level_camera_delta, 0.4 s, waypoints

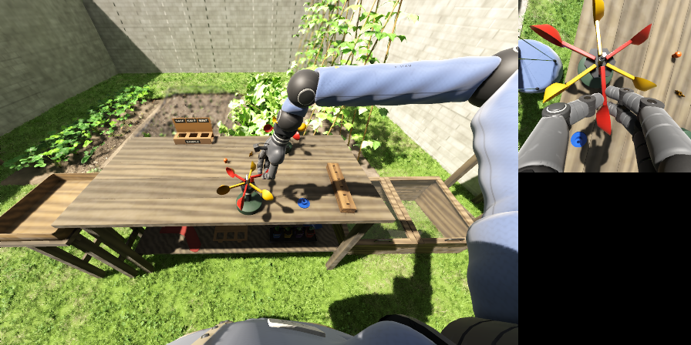R 20 500 510, -27 96 9, -19 -15 97, 0, tips 0 -13 176, 15 10 177, -15 10 178. Base. Camera 1509, 0 70 72, 100 0 0

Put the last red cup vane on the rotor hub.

R498512502498497498499t500513494i500492496m500490496 B500500500
